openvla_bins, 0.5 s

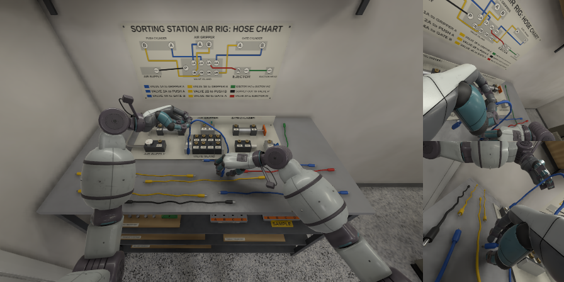R 58 138 750, -31 49 81, -92 -37 -12, 19, tips 22 37 153, 34 76 155, 9 77 155. L -76 -59 624, 92 37 10, -14 57 -81, 0, tips 24 -47 134, 28 -65 136, 9 -56 78. Base. Head 0 45. Camera 663, 0 -71 -71

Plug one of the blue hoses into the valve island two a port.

128 128 128 128 128 128 0 127 132 128 128 122 128 128 123 128 128 128 128 128 128 128 0 128 128 128 128 128 128 128 128 128 128 128 128 128 128
